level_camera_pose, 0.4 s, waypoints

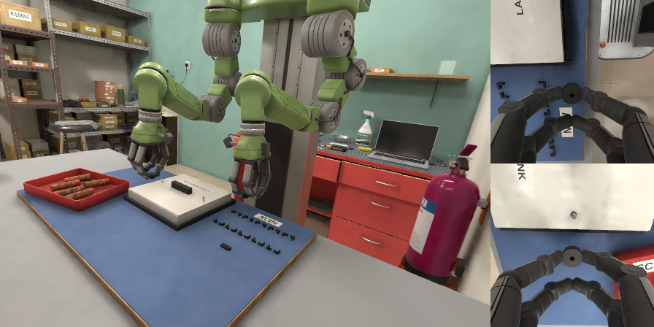R -262 253 694, -8 100 5, -56 0 -83, 17, tips 19 -16 146, 18 17 146, -18 5 142, -18 -6 142. L 36 253 592, 7 100 -5, 65 0 76, 17, tips 19 16 146, 18 -17 146, -18 -5 142, -18 6 142. Base. Camera 314, 2 28 96, 100 -9 0
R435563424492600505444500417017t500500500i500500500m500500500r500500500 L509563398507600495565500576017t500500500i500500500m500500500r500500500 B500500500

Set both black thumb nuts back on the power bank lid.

R435559422492600504453500412003t500516493i500477490m500488494r500512494 L507559397506600494569500572003t500482492i500525489m500512493r500488493
